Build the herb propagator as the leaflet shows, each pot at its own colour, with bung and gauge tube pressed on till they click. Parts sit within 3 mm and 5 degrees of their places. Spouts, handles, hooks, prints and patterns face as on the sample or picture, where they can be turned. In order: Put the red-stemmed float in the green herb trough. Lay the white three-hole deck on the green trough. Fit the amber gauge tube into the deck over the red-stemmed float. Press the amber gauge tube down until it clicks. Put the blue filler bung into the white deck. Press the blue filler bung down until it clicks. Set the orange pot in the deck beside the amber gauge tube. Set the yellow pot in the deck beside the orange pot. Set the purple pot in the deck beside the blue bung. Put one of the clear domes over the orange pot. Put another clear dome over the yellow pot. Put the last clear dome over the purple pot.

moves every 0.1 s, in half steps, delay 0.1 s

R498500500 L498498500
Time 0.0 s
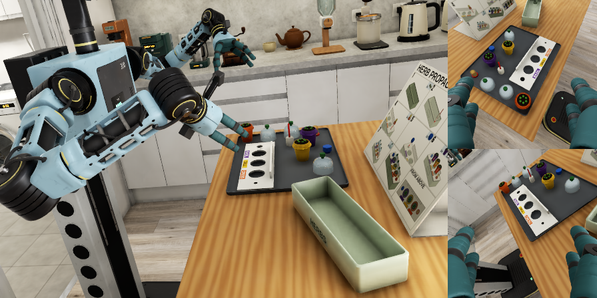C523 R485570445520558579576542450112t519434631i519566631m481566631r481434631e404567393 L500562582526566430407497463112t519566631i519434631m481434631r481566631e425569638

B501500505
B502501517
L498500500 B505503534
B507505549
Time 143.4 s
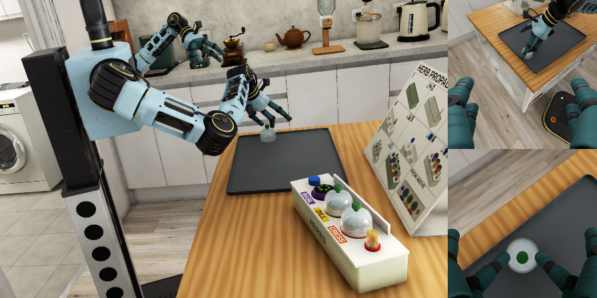C523 R523614568537585537571500429112t519420624i519579625m481524631r481476631e481585476 L475562625550566445428497431112t519566631i519434631m481434631r481566631e385569647

hold
hold
Rm500491500r500507500
Rm500481496r500519496
Rm500481496r500519496
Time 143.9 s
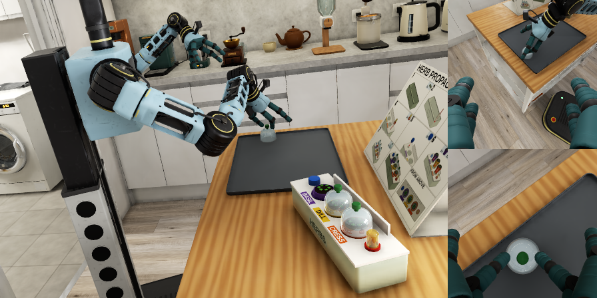C523 R523615568537585537571500429112t519420624i519579625m481523631r481477631e481586476 L475562625550566445428497431112t519566631i519434631m481434631r481566631e385569647

Rm500482495r500519495
Rm500481492r500520492
Rm500480491r500521491
hold
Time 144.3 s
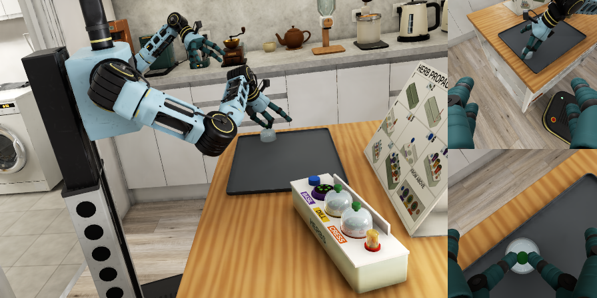C523 R523614568537585537571500429112t519420624i519579625m481513631r481487631e481585476 L475562625551566445428497431112t519566631i519434631m481434631r481566631e385569647

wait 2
R500486490
R502474479500502500500
R505460452500510500500
R509452423500520500500e508492449
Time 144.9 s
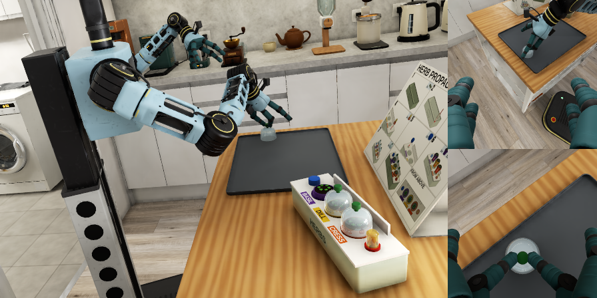C523 R523612566537585537571500429112t519420624i519579625m481513631r481487631e481585475 L475562625550566445428497431112t519566631i519434631m481434631r481566631e385569647

R513452393500530500500e507494431
R518454374500538500500e500494420
R519462362500542500500e493496416
R520466357500544500500e489496413
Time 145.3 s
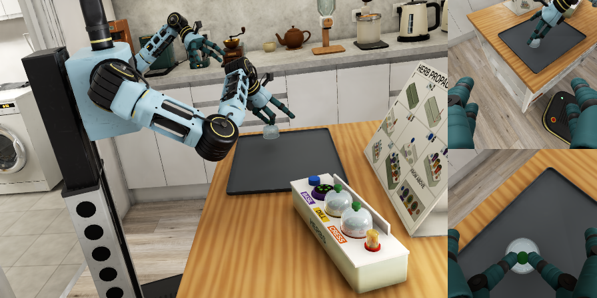C523 R526605551542585531559500419112t519420624i519579625m481513631r481487631e482584466 L475562625550566445428497431112t519566631i519434631m481434631r481566631e385569648

R520472355498544500500e485494413
R520474355498544500500e481492414
R520476355498544500500e477490417
R522476353498544500500e475486417
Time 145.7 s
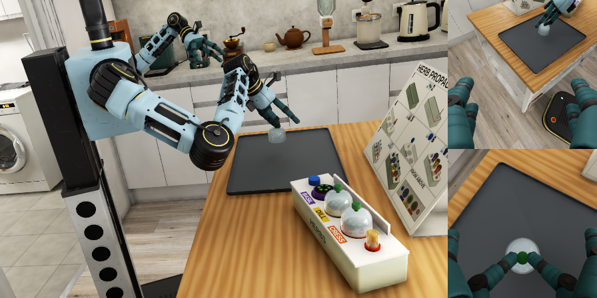C523 R529601529548585521539501408112t519420624i519579625m481513631r481487631e480584452 L475562625551566444428497431112t519566631i519434631m481434631r481566631e385569647

R522476353498544500500e471484418
R522476353498544500500e470478420
R520476355500544500500e468474423
R520476353498544500500
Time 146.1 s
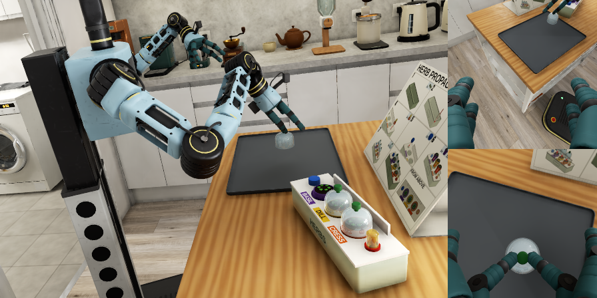C523 R533597506551585509517501401112t519420624i519579625m481513631r481487631e475582439 L475562625551566445428497431112t519566631i519434631m481434631r481566631e385569647

R520476353498544500500
R522476353498544500500
R522476355500546500500
R522476355500546498500
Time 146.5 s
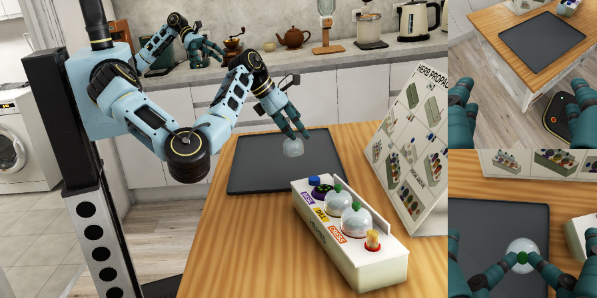C523 R536594483552586497494501400112t519420624i519579625m481513631r481487631e470577427 L475562625550566445428497431112t519566631i519434631m481434631r481566631e385569648

R520476355498544498500e462456444
R520478355498542500500e463454448
R520480355498542500500e464454452
R520484357500542500500e468458462
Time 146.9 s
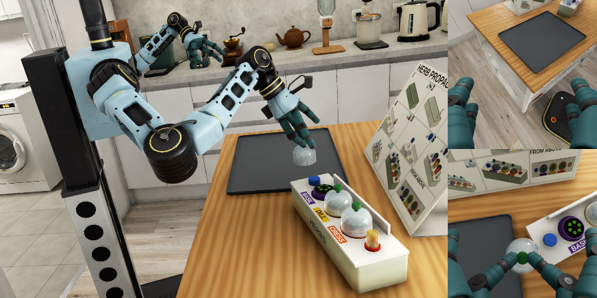C523 R539590461550585485471501404112t519420624i519579625m481513631r481487631e463571418 L475562625551566445428497431112t519566631i519434631m481434631r481566631e385569648

R519492362498540500500e469462465
R519500372498536498500
R515510399498526498500
R509518431
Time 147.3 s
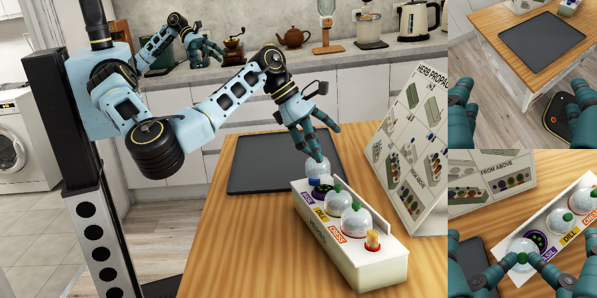C523 R543589440545586475451500413112t519420624i519579625m481513631r481487631e458565412 L475562625550566445428497431112t519566631i519434631m481434631r481566631e385569648

R502516461
hold
hold
hold
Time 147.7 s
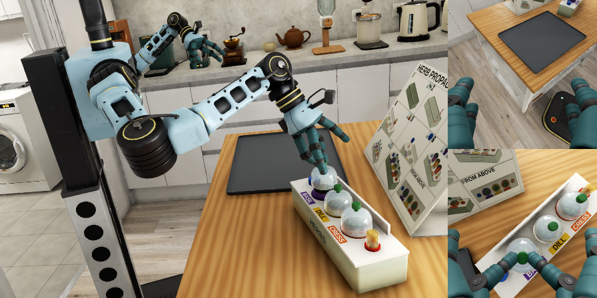C523 R544592433545585473448500415112t519420624i519579625m481513631r481487631e455562410 L475562624550566445428497431112t519566631i519434631m481434631r481566631e385569648

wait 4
R496500503
hold
hold
hold
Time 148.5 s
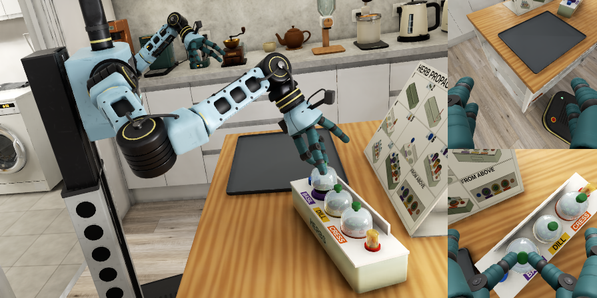C523 R544592433545585472448500415112t519420624i519579625m481513631r481487631e455562410 L475562624550566445428497431112t519566631i519434631m481434631r481566631e385569648

hold
R498508500
R496516501
R496524501
R496524501
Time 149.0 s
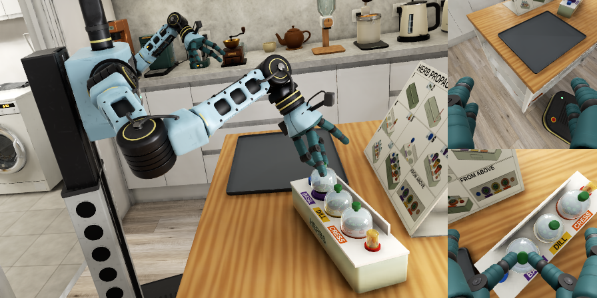C523 R543593433545585472448500415112t519420624i519579625m481513631r481487631e455562410 L475562625550566445428497431112t519566631i519434631m481434631r481566631e385569648

R498524500
R498520500
R498514500
hold
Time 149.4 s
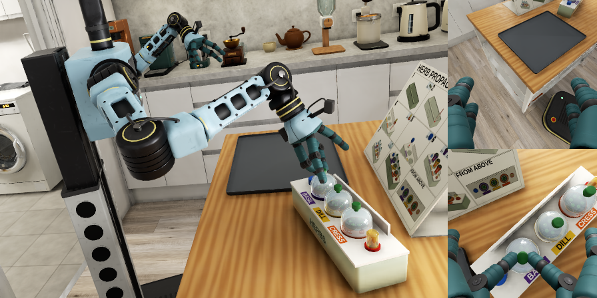C523 R543597434545585472448500415112t519420624i519579625m481513631r481487631e454563410 L475562625550566445428497431112t519566631i519434631m481434631r481566631e385569648

hold
R498500498
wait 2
Rm500500499r500501499
Rm500514499r500486499
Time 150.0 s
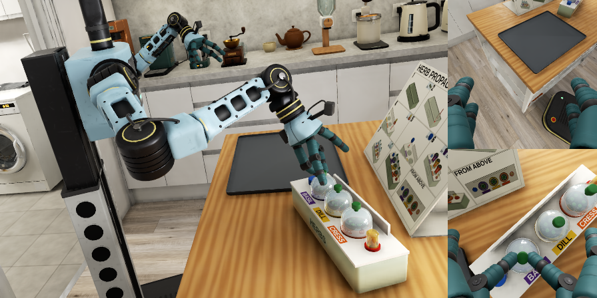C523 R543598434545585472448500415112t519420624i519579625m481513631r481487631e454563410 L475562625550566445428497431112t519566631i519434631m481434631r481566631e385569648

Rm500512498r500488498
Rm500512498r500488498
Rm500506500r500494500
Rm500501502r500499502
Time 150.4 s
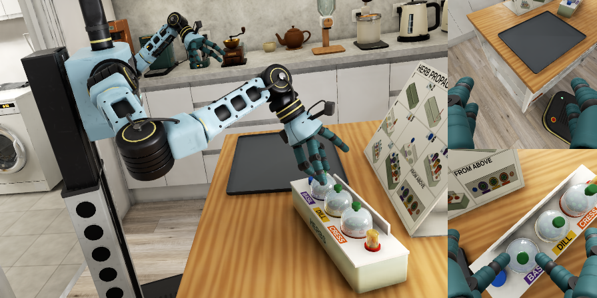C523 R543598434545585472448500415112t519420624i519579625m481524629r481476629e454563410 L475562625550566445428497431112t519566631i519434631m481434631r481566631e385569648

Rm500498502r500501502
hold
hold
Rr500501500
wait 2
R498484500t500523507i500474507m500529500r500471500
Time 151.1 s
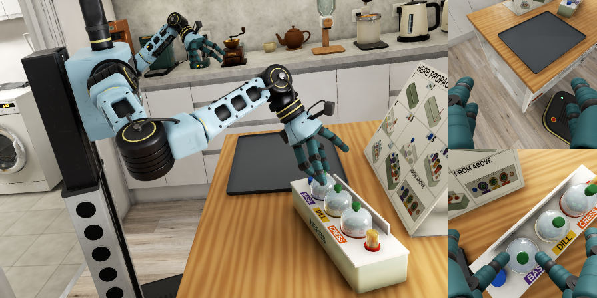C523 R543598434545585472448500415112t519420624i519579625m481524631r481476631e454563410 L475562625550566445428497431112t519566631i519434631m481434631r481566631e385569648

R496466501t500525507
R487434507t500523505i500477505
R474408513
R449396529
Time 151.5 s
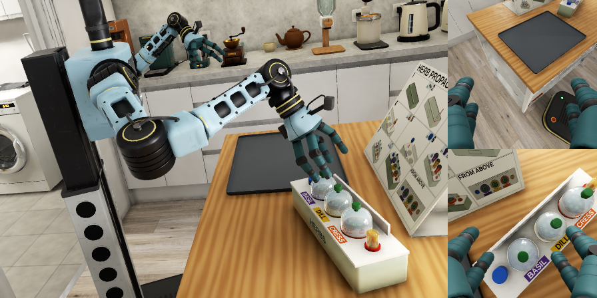C523 R543594434545585472448500415098t519443631i519557631m481548632r481451632e455563410 L475562624550566445428497431112t519566631i519434631m481434631r481566631e385569648

R427398543e498464490
R409410553
R403424556
R414446548
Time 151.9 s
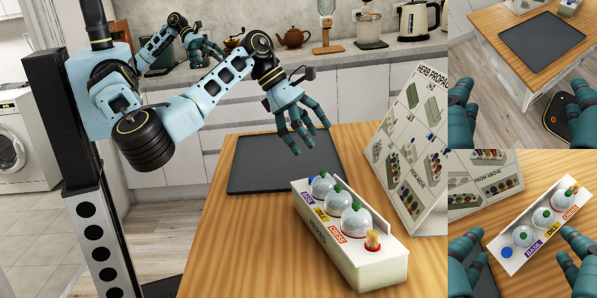C523 R534578440545585473448500415090t519447631i519553631m481553631r481447631e454557408 L475562624550566445428497431112t519566631i519434631m481434631r481566631e385569648

R434462536
R459478520
R477490509
hold
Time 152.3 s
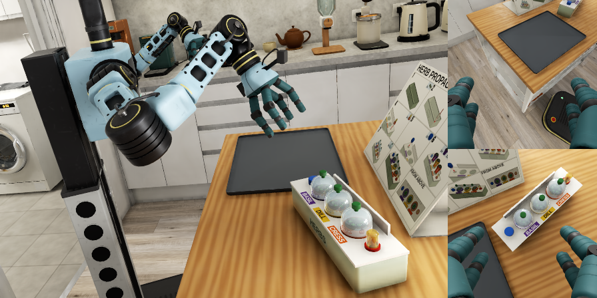C523 R524571446545585472448500415090t519447631i519553631m481553631r481447631e454555407 L475562625550566445428497431112t519566631i519434631m481434631r481566631e385569648

hold
hold
hold
hold
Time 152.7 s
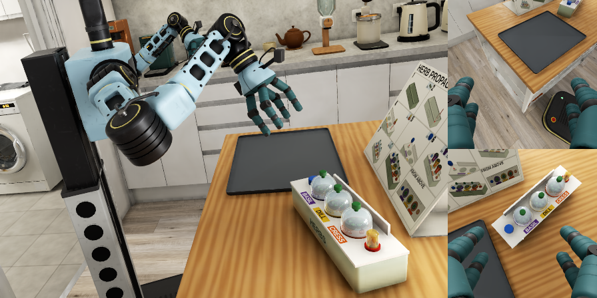C523 R522570447545585472448500415090t519447631i519553631m481553631r481447631e454555407 L475562625550566445428497431112t519566631i519434631m481434631r481566631e385569648

hold
hold
hold
hold
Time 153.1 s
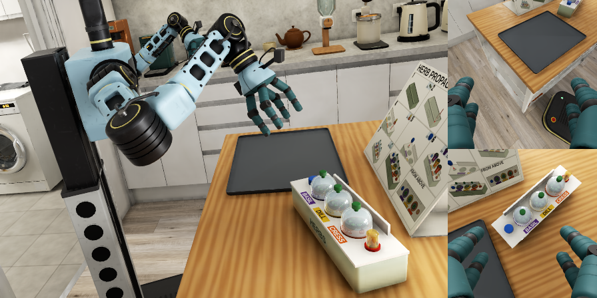C523 R522570447545585472448500415090t519447631i519553631m481553631r481447631e454555407 L475562625550566445428497431112t519566631i519434631m481434631r481566631e385569648

hold
hold
hold
hold
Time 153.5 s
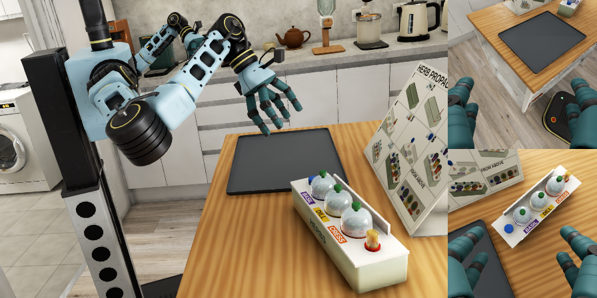C523 R522570447545585472448500415090t519447631i519553631m481553631r481447631e454555407 L475562625550566445428497431112t519566631i519434631m481434631r481566631e385569648

done
